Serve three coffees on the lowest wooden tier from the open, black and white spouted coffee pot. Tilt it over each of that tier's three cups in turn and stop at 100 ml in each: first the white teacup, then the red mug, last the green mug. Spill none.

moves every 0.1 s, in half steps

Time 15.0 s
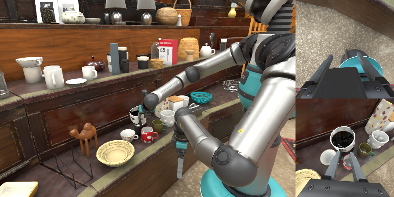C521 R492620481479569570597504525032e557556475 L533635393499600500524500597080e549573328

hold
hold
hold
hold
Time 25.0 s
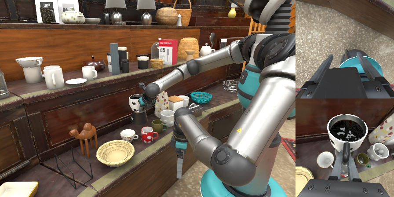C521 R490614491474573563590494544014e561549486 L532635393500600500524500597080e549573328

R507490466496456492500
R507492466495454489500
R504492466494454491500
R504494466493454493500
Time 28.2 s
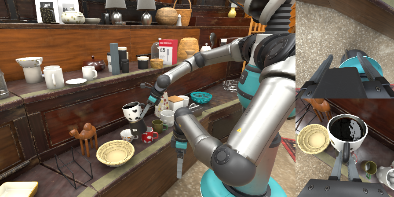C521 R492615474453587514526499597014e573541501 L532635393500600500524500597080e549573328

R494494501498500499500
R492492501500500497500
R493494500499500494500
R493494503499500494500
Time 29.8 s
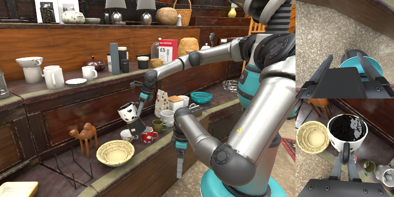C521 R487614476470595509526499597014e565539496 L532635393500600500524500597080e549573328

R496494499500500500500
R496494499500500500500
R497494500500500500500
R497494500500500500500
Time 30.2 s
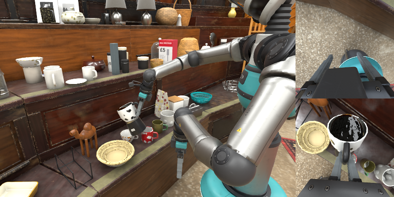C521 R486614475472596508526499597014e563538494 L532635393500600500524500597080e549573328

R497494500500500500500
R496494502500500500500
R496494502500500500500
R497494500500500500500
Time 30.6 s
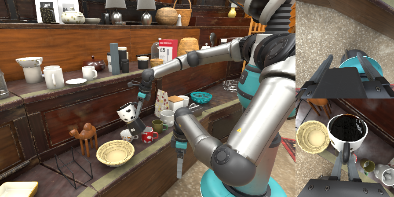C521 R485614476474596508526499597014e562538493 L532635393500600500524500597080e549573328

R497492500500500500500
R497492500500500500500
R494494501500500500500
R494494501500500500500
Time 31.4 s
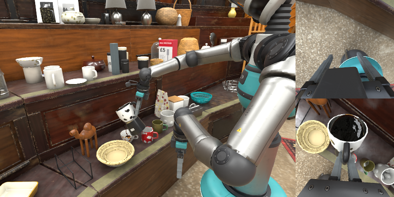C521 R484613476477597507526499597014e560538491 L532635393500600500524500597080e549573328

R496494502500500500500
R496494502500500500500
R497494500500500500500
R496494499500500500500
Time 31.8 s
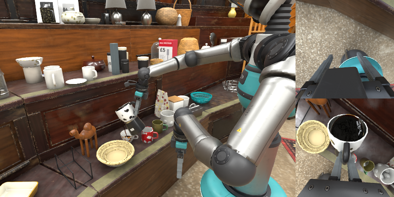C521 R483613476479598506526500597014e559538490 L532635393500600500524500597080e549573328

R497494500501500498500
hold
R500494500500500500500
R500494500498500499500
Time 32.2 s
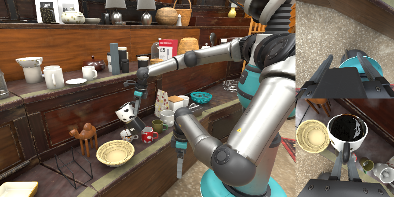C521 R483613476481598506526499597014e558538489 L532635393500600500524500597080e549573328

hold
R497494500500500500500
R499494502500500500500
R500494500500500500500
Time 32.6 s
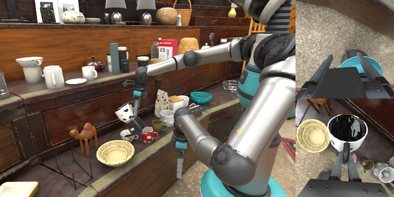C521 R483613476483598505526500597014e557538488 L532635393500600500524500597080e549573328

R500494500501500498500
hold
R497492500500500500500
hold
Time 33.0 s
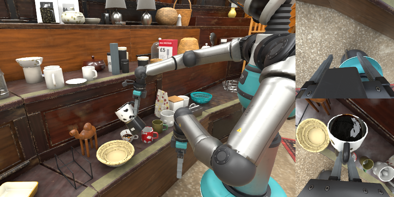C521 R483612476485599505526499597014e556537487 L532635393500600500524500597080e549573328

hold
hold
R500496500
hold
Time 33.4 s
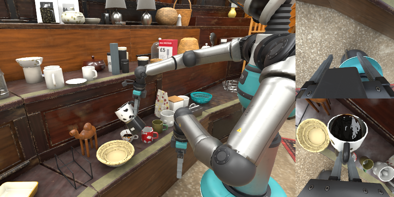C521 R483612476485599505526499597014e556537487 L532635393500600500524500597080e549573328

R500496500500500500500
hold
R498494499500500500500
R500492500500500500500
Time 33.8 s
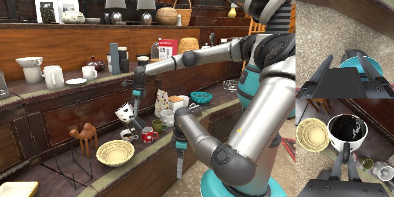C521 R483612476486599504526499597014e556537486 L532635393500600500524500597080e549573328

R500492500498500499500
hold
R500494500500500500500
R501492498501500498500
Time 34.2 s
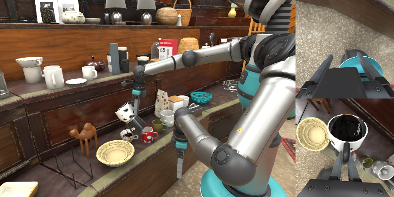C521 R483612476488599504526500597014e555537486 L532635393500600500524500597080e549573328

R501492498
R501494498500500500500
R503494500500500500500
R503494500498500499500
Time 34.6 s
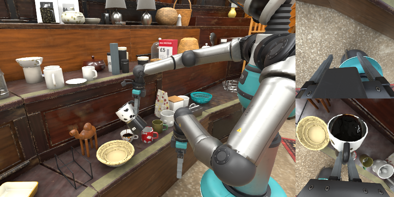C521 R484611476490599503526499597014e555537485 L532635393500600500524500597080e549573328

R501492498498500499500
hold
R500494500501500498500
R502494501
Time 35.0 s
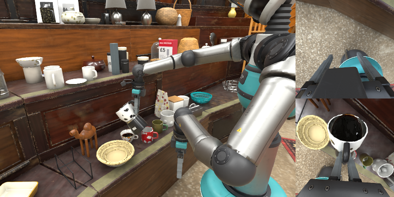C521 R484611476492600503526499597014e554537484 L532635393500600500524500597080e549573328

hold
R497498500501500506500
R493502503503500510500
R493506503504500515500
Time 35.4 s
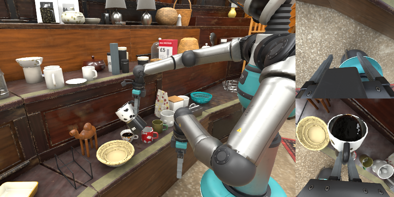C521 R483612476488599504526499597014e555537485 L532635393500600500524500597080e549573328

R497506500504500518500
R506506499506500519500
R507502497504500518500e525500530
R504498498502500514500
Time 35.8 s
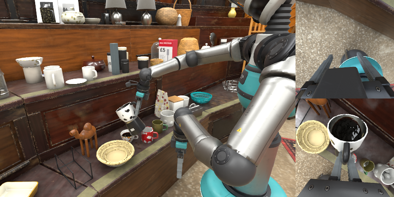C521 R484613476476597507526499597014e560538491 L532635393500600500524500597080e549573328

R500492500502500511500
R502490501504500515500
R507488497506504519500
R517488493504508518500
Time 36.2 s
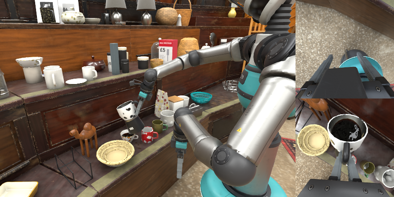C521 R485612475466593511528499596014e564538495 L532635393500600500524500597080e549573328

R528486488504510515500
R539484486503514510500
R550484482502518504500
R554484480500520503500e515494513
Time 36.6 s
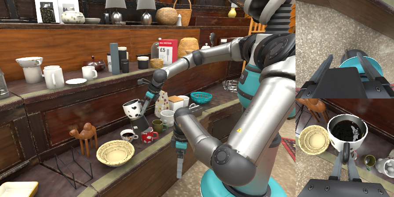C521 R494610472463591517539499592014e569538500 L532635393500600500524500597080e549573328

R560484479500520503500e513494512
R562486478499522502500
R562488478500524500500
R561490477502524501500
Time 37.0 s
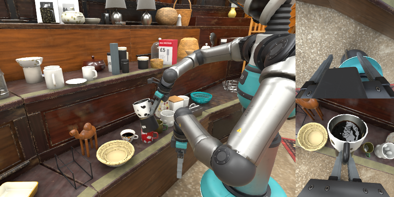C521 R508607467466591523554499584014e572538502 L532635393500600500524500597080e549573328

R557492479500522503500
R553494481499520502500
R545496485500516500500
R536498487502514501500
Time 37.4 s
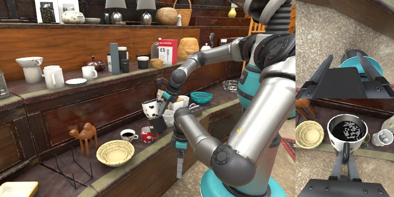C521 R518607463469591527565499576014e574540502 L532635393500600500524500597080e549573328

R525506489502510501500
R516516492500506500500
R510532497498502496500
R503544500495500494500
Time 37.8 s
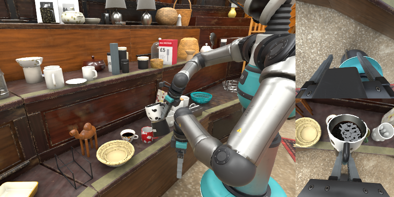C521 R521612462473593526568499573014e574542501 L532635393500600500524500597080e549573328

R501554498491500491500
R501556498491500491500
R501548498493500493500
R500534500496500495500
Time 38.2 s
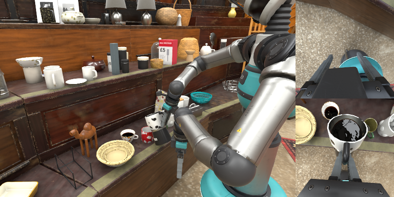C521 R522624462480596520568499573014e574546500 L532635393500600500524500597080e549573328

R500516500498500499500
R500504500
R500496500502500501500
hold
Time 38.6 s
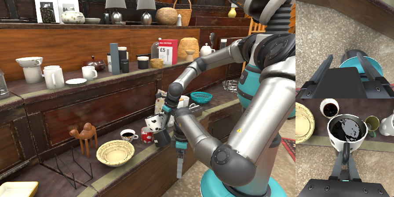C521 R522626462481596519568499573014e574547500 L532635393500600500524500597080e549573328

hold
hold
hold
hold
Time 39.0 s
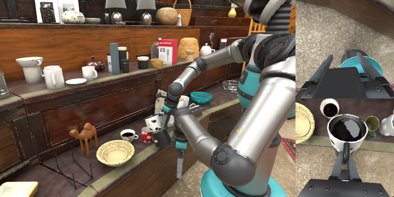C521 R522626462481596519568499573014e574547500 L532635393500600500524500597080e549573328

hold
hold
hold
hold
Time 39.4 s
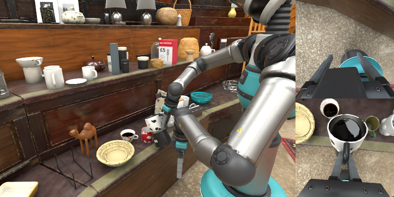C521 R522626462481596519568499573014e574547500 L532635393500600500524500597080e549573328

hold
R500500503493500493500
R499500504482500480500
R498496506477500474500
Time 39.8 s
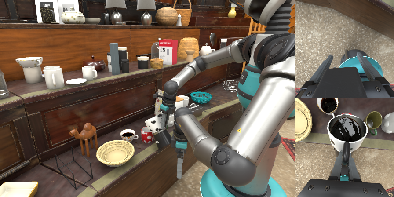C521 R522627462491599509568499573014e574546500 L532635393500600500524500597080e549573328

R499492502476500475500
R500494497483500483500
R500494497491500491500
R501494498496500495500
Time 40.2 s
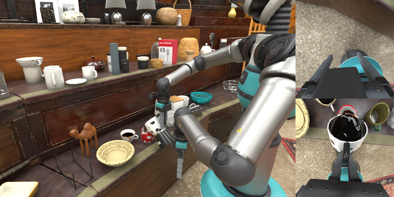C521 R522626462503600497568500573014e573545499 L532635393500600500524500597080e549573328

R500496500495500497500
R500498500495500497500
R501498498495500494500
R500496500495500494500
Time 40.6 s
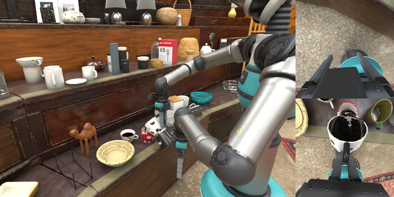C521 R522626462508599493568500573014e572546499 L532635393500600500524500597080e549573328

R497492500496500495500
R498490503496500495500
R497490500495500494500
R499492502493500495500
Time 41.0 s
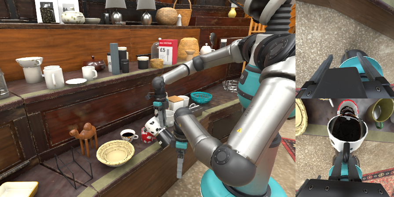C521 R521625462513599489568500573014e571546498 L532635393500600500524500597080e549573328

R499492502495500497500
R498492503496500495500
hold
R500502500510500510500e504494505
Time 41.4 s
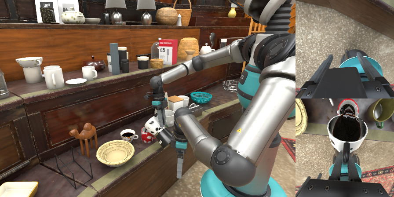C521 R521625463514598487568500573014e570545498 L532635393500600500524500597080e549573328

R503510500524500525500
R504506498526500529500
R502500497521500525500
hold
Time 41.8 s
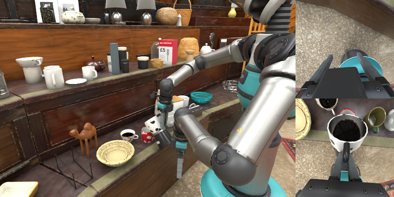C521 R522626462495600505568500573014e573545500 L532635393500600500524500597080e549573328

R501496498504500505500
R500490500504502505500
R502480501509500509500
R504466508511500513500
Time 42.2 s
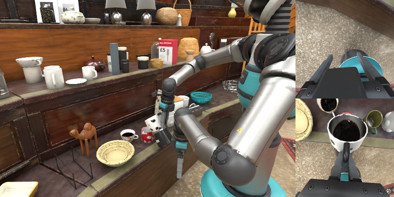C521 R522624462491599509568500573014e574545501 L532635393500600500524500597080e549573328

R510454514510500514500
R516448526503498512500
R520448537497498508500
R526458546494498508500
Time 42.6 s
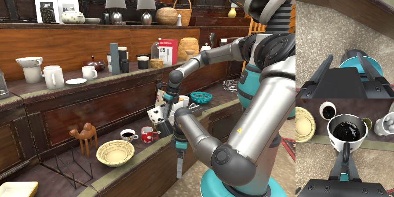C521 R525614469483598509567505574014e582539507 L532635393500600500524500597080e549573328

R528470550494496508500
R533494550494496508500
R530516551494498508500
R528536547494498508500
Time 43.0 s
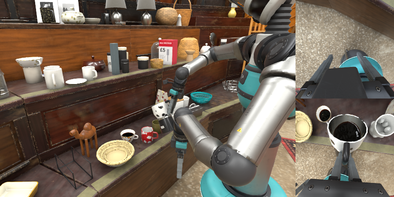C521 R532614480477597504565513575014e597535513 L532635393500600500524500597080e549573328

R524548542494498505500
R520548531490498500500
R512542521485498494500
R505530511484500491500
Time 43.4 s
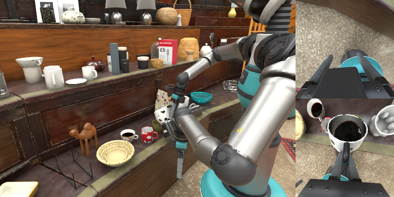C521 R536624485478597495564518575014e603535514 L532635393500600500524500597080e549573328

R502518504489500492500
R500504500495500497500
R498498499
hold
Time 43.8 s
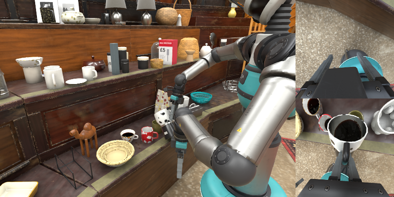C521 R536627486482598490565520573014e602536514 L532635393500600500524500597080e549573328

hold
R500496500499500502500
hold
hold
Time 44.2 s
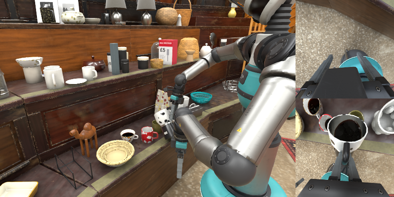C521 R536627486482598489565520573014e602536514 L532635393500600500524500597080e549573328

hold
hold
hold
hold
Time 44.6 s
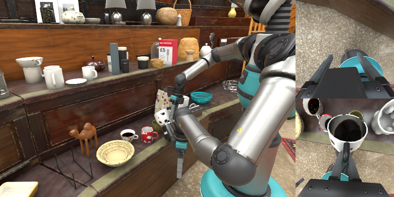C521 R536627486482598489565520573014e602536514 L532635393500600500524500597080e549573328

hold
hold
hold
hold
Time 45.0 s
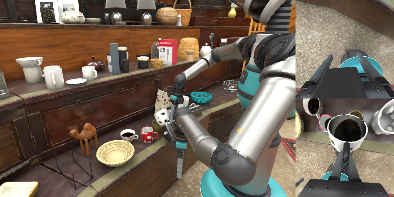C521 R536627486482598489565520573014e602536514 L532635393500600500524500597080e549573328

hold
hold
R500498503489500492500
R498496506476500483500
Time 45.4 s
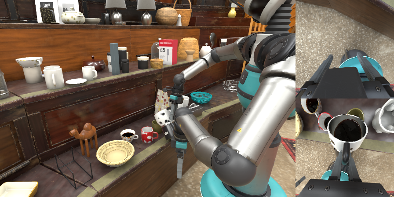C521 R536627486487598483566522572014e601536514 L532635393500600500524500597080e549573328

R491490509468500480500e467502494
R493484507468500480500e461504492
R494484505476500485500
R498488503486500492500
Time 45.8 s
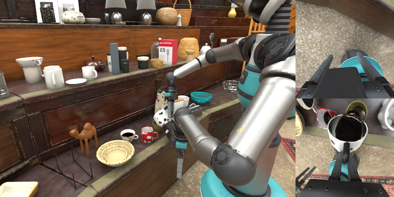C521 R534625487500593463569527567014e595537512 L532635393500600500524500597080e549573328

R499492502490500493500
R499492502490500493500
R498492503490500493500
R498490506490500493500
